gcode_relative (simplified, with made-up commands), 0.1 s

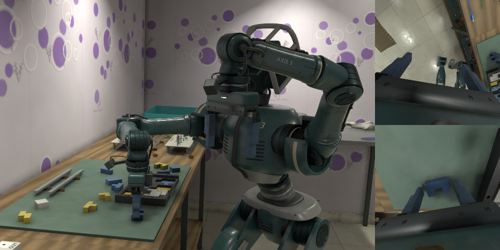R 474 -95 38, 0 0 -100, -61 -79 0, 66. L 502 293 306, 0 0 -100, 0 -100 0, 110. Base. Camera 1152 890 499, -65 -74 -17, -75 66 3

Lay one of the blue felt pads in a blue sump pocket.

T1 G91 G1 X0.2 Y0.2 Z-1.1 A0.0 B0.0 C0.0 S38.4
